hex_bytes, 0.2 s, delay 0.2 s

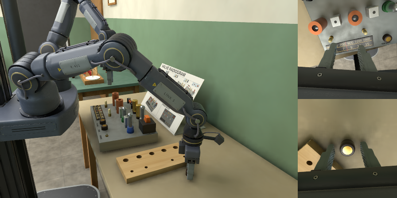R 152 521 645, 0 100 0, -15 0 -99, 50. L -198 317 1094, 0 100 0, 2 0 -100, 41. Base. Camera 538, 0 35 94, 100 -1 0

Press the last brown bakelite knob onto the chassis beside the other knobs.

7FE7FB805800800800D18800800800800800800A02800800800
